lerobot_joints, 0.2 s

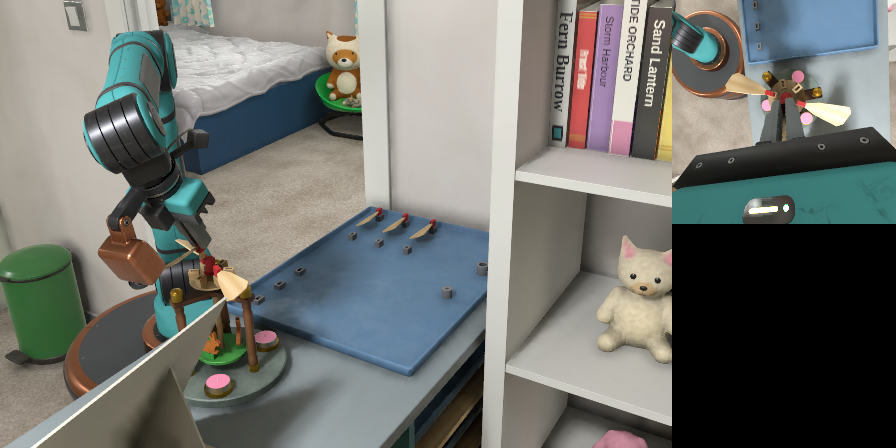R joints 47 13 79 19 109 43, 556 -432 1031, -2 48 -88, 100 5 0, 7. Camera 1265 -1148 1494, -49 76 -42, 85 52 -6
{"j1.pos": 47.1, "j2.pos": 13.3, "j3.pos": 79.0, "j4.pos": 19.0, "j5.pos": 108.9, "j6.pos": 42.7, "grip.pos": 6}

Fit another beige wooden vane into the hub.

{"j1.pos": 47.5, "j2.pos": 14.3, "j3.pos": 79.1, "j4.pos": 18.1, "j5.pos": 108.0, "j6.pos": 41.7, "grip.pos": 0}
